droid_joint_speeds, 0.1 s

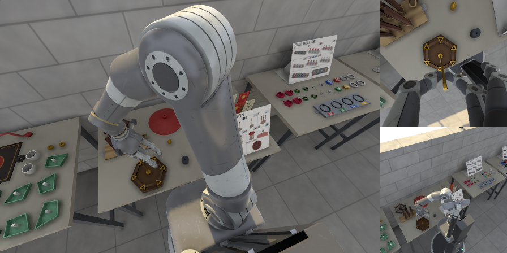R joints -25 17 17 123 -23 54 154, 378 261 1022, -5 -7 -100, -51 -86 9, 3, tips 0 -14 176, 30 95 176, 0 12 178, -30 94 176. Torso joints 821. Base. Camera 9 133 1680, 55 -19 -81, -33 -95 0

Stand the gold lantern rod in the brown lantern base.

[-0.36, -0.03, -0.47, 0.00, 0.34, -0.01, 0.96, 1.00, 0.000, 0.000, 0.000, 0.000, 0.000, 0.000, 0.000, 0.000, 0.000, 0.000, 0.000, 0.000, -0.003, 0.000, 0.000, 0.00]
